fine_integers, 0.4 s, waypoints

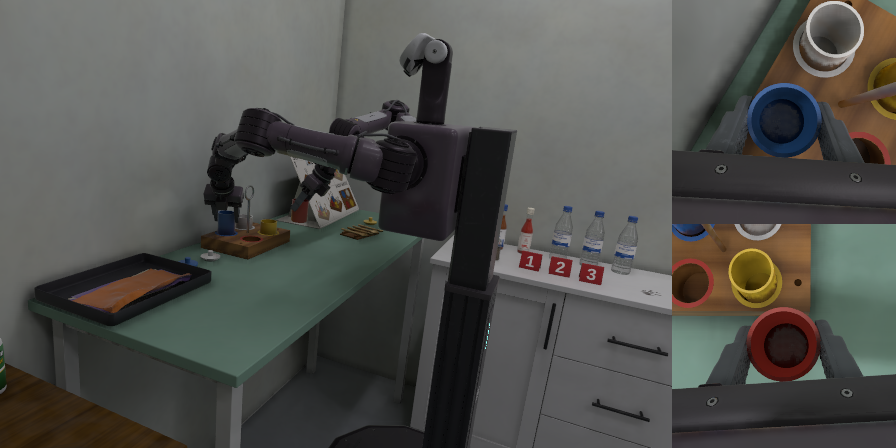R 481 -125 139, 54 5 -84, 8 -100 0, 53. L 662 12 90, 23 -49 -84, -91 -42 0, 53. Base. Camera -263 1259 489, 39 -89 -25, -90 -42 8
48118,-12532,13874,-29833,-1247,-8796,5271,66241,1168,9047,23246,-14794,6837,5341,0,0,0

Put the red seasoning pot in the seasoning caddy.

48114,-12541,13898,-29844,-1256,-8804,4286,66243,1184,8190,23243,-14795,6846,4366,-4,6,0
